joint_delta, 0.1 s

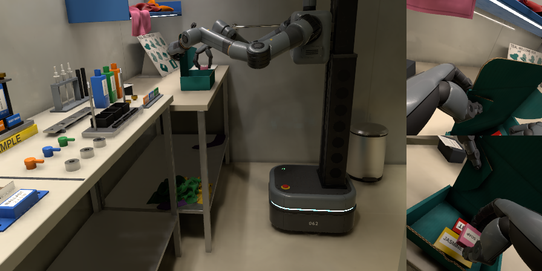R joints 51 31 -45 109 32 -94 58, 594 -14 907, -2 2 -100, 99 12 -2, 37, tips 16 16 123, 26 70 125, 6 70 124, -15 70 121. L joints 50 53 -36 95 81 -43 56, 700 83 987, -1 -82 -57, -100 3 -2, 1, tips 16 -33 123, 24 -51 124, 6 -50 123, -13 -51 120. Torso joints 545. Base. Camera 263 1885 1187, 17 -93 -33, -98 -16 -5

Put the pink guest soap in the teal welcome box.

R502483483462484532501485t501514498i499493498m500496499r500498500 L500500499501497500502499t502476491i499513493m500513491r500502499 B500500500
